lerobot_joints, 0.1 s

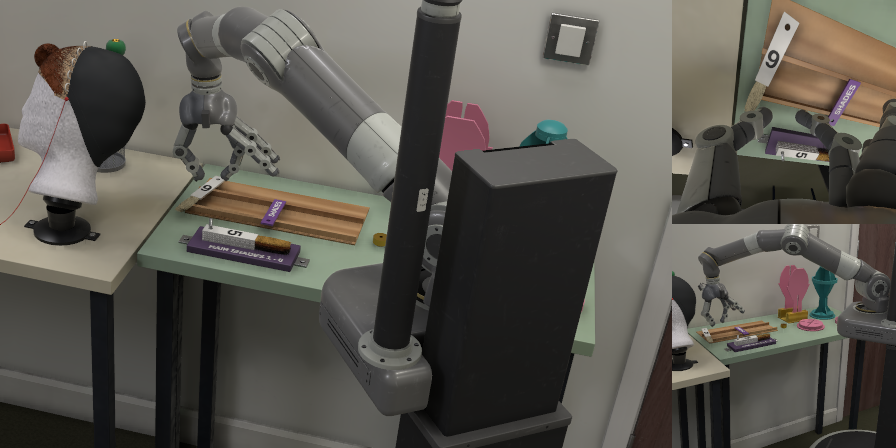R joints -38 56 -41 68 7 84 87, 709 169 100, -4 -8 -100, -37 -92 9, 31, tips 0 -28 176, 30 124 157, 0 26 178, -30 124 157. Torso joints 746. Base. Camera -1078 771 1059, 78 -39 -49, -40 -91 9
{"j1.pos": -37.9, "j2.pos": 56.3, "j3.pos": -40.8, "j4.pos": 67.7, "j5.pos": 6.6, "j6.pos": 83.5, "j7.pos": 86.9, "grip.pos": 20, "thumb_x.pos": 0.0, "thumb_y.pos": -28.2, "thumb_z.pos": 175.9, "index_x.pos": 30.3, "index_y.pos": 124.3, "index_z.pos": 157.0, "middle_x.pos": 0.0, "middle_y.pos": 26.2, "middle_z.pos": 178.3, "ring_x.pos": -30.3, "ring_y.pos": 124.3, "ring_z.pos": 157.0, "t1.pos": 745.7, "forward.pos": 0.0, "left.pos": 0.0, "turn_left.pos": 0.0}

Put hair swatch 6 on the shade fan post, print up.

{"j1.pos": -34.9, "j2.pos": 61.9, "j3.pos": -43.0, "j4.pos": 57.9, "j5.pos": 7.8, "j6.pos": 90.2, "j7.pos": 97.5, "grip.pos": 20, "thumb_x.pos": 0.0, "thumb_y.pos": -28.2, "thumb_z.pos": 175.8, "index_x.pos": 30.3, "index_y.pos": 123.9, "index_z.pos": 157.8, "middle_x.pos": 0.0, "middle_y.pos": 25.8, "middle_z.pos": 178.2, "ring_x.pos": -30.3, "ring_y.pos": 123.9, "ring_z.pos": 157.7, "t1.pos": 745.7, "forward.pos": 0.0, "left.pos": 0.0, "turn_left.pos": 0.0}
